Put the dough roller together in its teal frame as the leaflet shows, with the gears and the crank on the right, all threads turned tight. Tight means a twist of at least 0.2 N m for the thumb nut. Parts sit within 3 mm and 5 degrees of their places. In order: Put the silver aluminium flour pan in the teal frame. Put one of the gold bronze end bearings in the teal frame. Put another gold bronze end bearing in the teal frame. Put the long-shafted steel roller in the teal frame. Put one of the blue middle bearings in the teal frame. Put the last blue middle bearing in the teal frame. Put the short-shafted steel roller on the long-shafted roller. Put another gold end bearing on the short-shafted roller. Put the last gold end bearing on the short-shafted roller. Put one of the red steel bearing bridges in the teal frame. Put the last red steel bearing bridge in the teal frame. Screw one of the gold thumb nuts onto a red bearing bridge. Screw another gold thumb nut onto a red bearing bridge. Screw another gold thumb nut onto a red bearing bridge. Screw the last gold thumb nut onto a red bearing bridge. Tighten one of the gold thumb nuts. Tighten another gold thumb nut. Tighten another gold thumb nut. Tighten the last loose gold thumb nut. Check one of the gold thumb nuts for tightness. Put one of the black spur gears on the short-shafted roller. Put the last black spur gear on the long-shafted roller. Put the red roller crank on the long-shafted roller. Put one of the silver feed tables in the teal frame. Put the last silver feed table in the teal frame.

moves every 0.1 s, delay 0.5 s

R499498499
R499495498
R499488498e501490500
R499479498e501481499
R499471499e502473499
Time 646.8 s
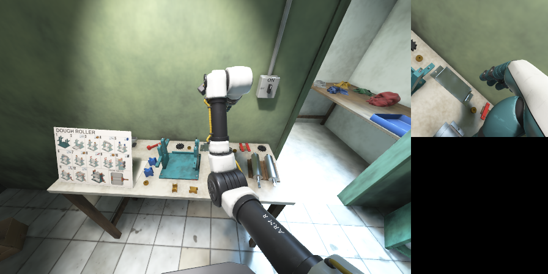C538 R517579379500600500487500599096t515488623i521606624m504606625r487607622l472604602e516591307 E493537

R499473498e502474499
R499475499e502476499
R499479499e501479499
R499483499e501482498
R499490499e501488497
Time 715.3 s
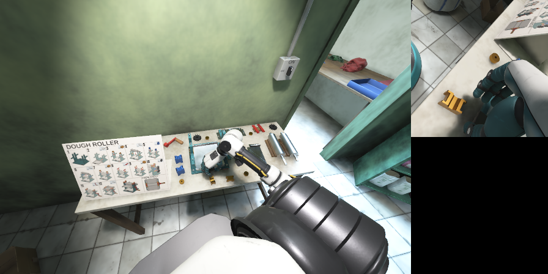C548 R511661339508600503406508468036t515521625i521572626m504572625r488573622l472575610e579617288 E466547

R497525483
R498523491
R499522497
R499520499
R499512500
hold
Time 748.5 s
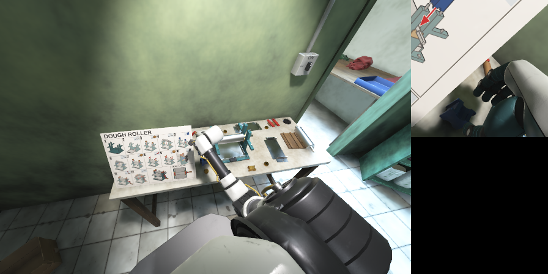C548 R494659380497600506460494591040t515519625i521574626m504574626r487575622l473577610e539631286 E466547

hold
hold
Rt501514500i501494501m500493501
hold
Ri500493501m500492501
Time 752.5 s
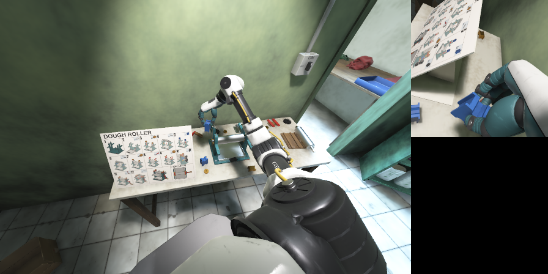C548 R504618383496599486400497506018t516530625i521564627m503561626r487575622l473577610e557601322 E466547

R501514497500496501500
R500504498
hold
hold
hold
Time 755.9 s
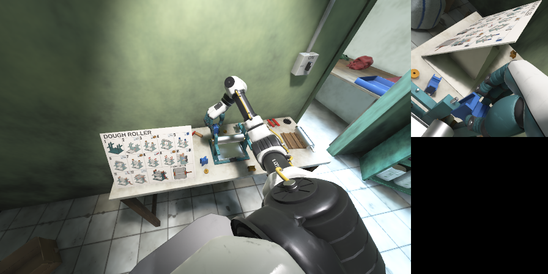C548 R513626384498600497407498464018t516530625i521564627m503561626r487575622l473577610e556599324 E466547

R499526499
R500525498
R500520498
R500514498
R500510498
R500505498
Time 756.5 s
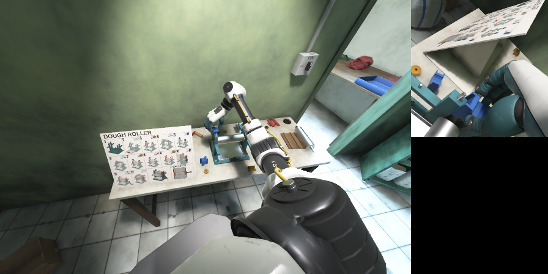C548 R513634384498600497407497464018t516530625i521564627m503561626r487575622l473577610e556601323 E466547

hold
hold
hold
Rt499502499i500496499m501499499
Rt501500500i500499500m500499500
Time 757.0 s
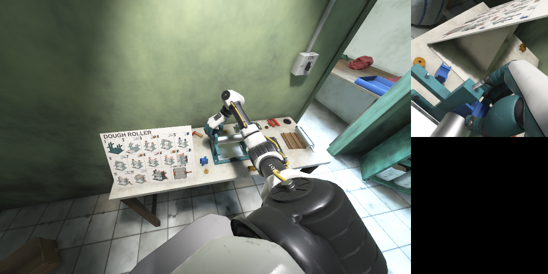C548 R513643384498600497407497464018t516530625i521564627m503561626r487575622l473577610e554604321 E466547

Rt500498500i500502500m500502500r500502500l500502500
Rt500497500i500505500m499504500r500505500l500505500
R500498499t499492499i500510499m500511499r500511500l500511500
Rt499493499i500507499r500506500l500507500
Rt499497499i500503499m501505499r501500500l500500499
Ri500499500r500493500l500494499
R499496498i500498500r500491500l500492499
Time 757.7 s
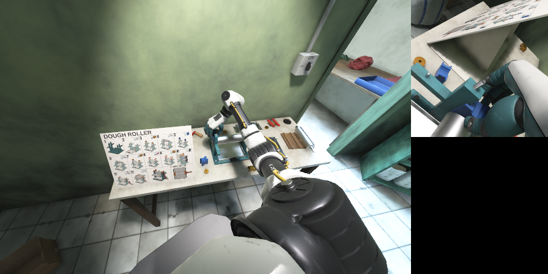C548 R513643384498600497407498464021t517528626i521565627m503562626r487575622l473577610e554604321 E466547

R499491498r500491500l500492500
R500481498l500493500
R500469499
R500461499
R500458498
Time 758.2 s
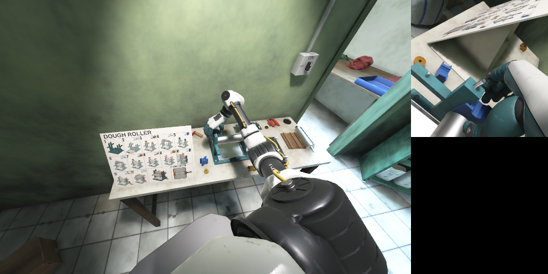C548 R513643384498600497407498464035t516522625i521573626m504571625r488580622l473583609e554604321 E466547

R499466498
R500482498
hold
hold
hold
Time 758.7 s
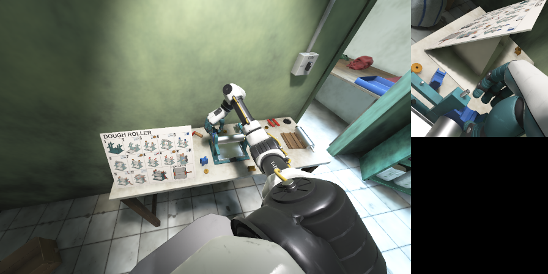C548 R513632384499600498407498464034t516522624i521571626m504571625r488572622l473574609e556601323 E466547

hold
R489495490500508499500t499499500i500501499m500501500r500501500l500501500
R479492482500516499500
R477495476501520499500i500501500
R482501474501520499500
R486507475501520499500
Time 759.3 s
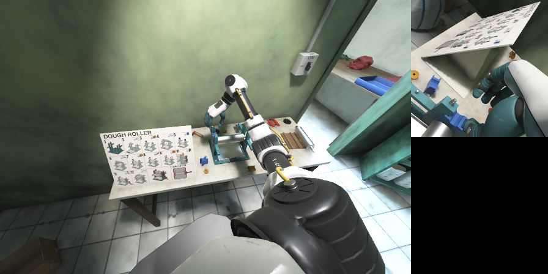C548 R513624384498600497407498464034t516522624i521571626m504571625r488572622l473573609e557598324 E466547

R489510478501520500500
R492512481501520500500
R494514483500520500500
R495515485500520500500
R495516487500520500500
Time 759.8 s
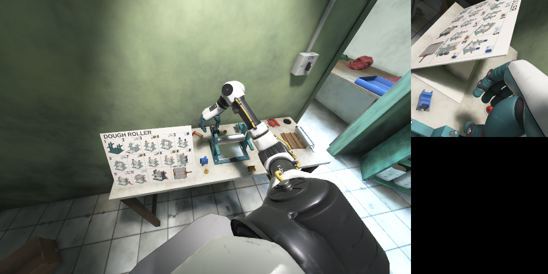C548 R506623376500600498401500489036t515521624i521572625m504572625r488572622l473574609e564604318 E466547

R496517489501519500500
R497518491501520499500
R497518493501520499500
R498517494500520500500
R498518495500520500500
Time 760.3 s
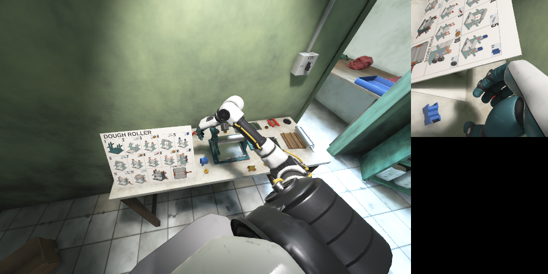C548 R502630367500600499403500524036t515521624i521572626m504572625r488572622l473574609e573609306 E466547

R499519495500520500500
R498520496500519499500
R499520497501519499500
R499522498501520499500
R499521498500519500500
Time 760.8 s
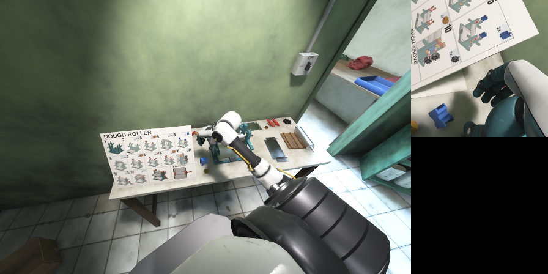C548 R501640363500600500418500557036t515521624i521572626m504572625r488572622l473574609e569620294 E466547

R498513498500512500500
R499504499
hold
hold
hold
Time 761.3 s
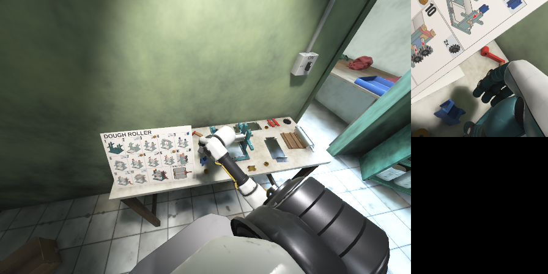C548 R501651362500600500443500582036t515521624i521572626m504572625r488572622l473574609e555631280 E466547

hold
hold
R498499500
hold
hold
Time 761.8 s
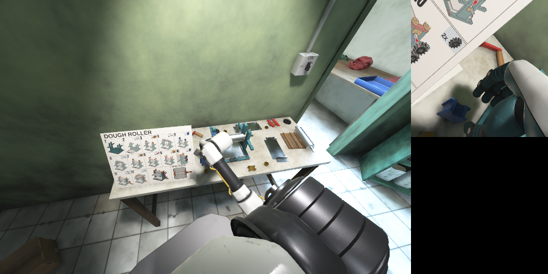C548 R501654361500600500452500588036t515521624i521572626m504572625r488572622l473574609e551633276 E466547

R499499500
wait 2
R495510500
R491522501
R492526501
R495523500
R498521500
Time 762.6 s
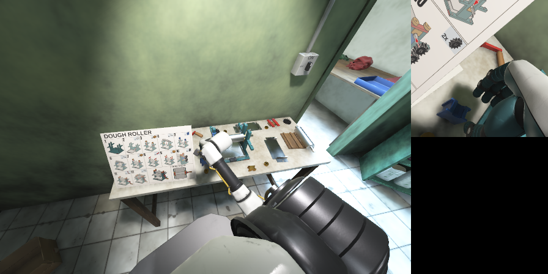C548 R500655362500600500452500588036t515521624i521572626m504572625r488572622l473574609e550633276 E466547

R500519499
R500511499
hold
hold
hold
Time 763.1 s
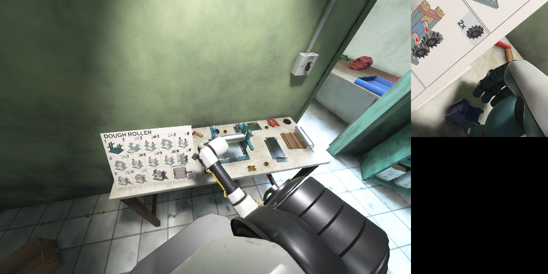C548 R498664362500600500452500588036t515521624i521572626m504572625r488572622l473574609e546634273 E466547

Rt502513500i500494501m500494502
hold
Ri500493501m500493501
Ri500491499m500491499
Rt500505499i500489498m500489497
Rt500508498
